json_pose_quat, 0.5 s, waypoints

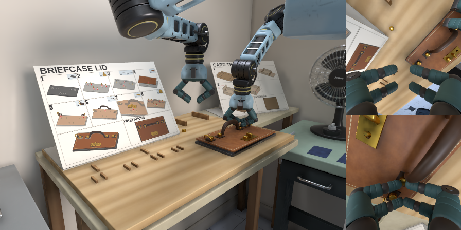R 336 -99 39, 7 -11 -99, 87 50 1, 5, tips 19 -10 108, 19 11 107, -19 6 107, -19 -6 107. L 390 100 148, 0 0 -100, -77 -64 0, 19, tips 19 18 109, 19 -18 109, -19 -18 109, -19 18 109. Base. Camera -135 660 314, 72 -64 -26, -67 -75 -1
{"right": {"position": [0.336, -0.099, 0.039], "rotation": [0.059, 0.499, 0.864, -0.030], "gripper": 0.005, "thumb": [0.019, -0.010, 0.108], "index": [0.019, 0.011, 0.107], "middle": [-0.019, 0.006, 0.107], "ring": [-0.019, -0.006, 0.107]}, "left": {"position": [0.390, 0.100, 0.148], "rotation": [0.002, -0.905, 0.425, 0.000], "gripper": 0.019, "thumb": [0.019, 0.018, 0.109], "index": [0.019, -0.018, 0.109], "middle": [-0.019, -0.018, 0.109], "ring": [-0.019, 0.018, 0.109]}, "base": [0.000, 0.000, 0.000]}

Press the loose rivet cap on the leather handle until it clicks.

{"right": {"position": [0.336, -0.099, 0.047], "rotation": [0.065, 0.499, 0.864, -0.035], "gripper": 0.018, "thumb": [0.019, -0.017, 0.109], "index": [0.019, 0.017, 0.108], "middle": [-0.019, 0.017, 0.109], "ring": [-0.019, -0.017, 0.109]}, "left": {"position": [0.412, 0.087, 0.123], "rotation": [0.002, -0.996, 0.088, 0.000], "gripper": 0.020}}
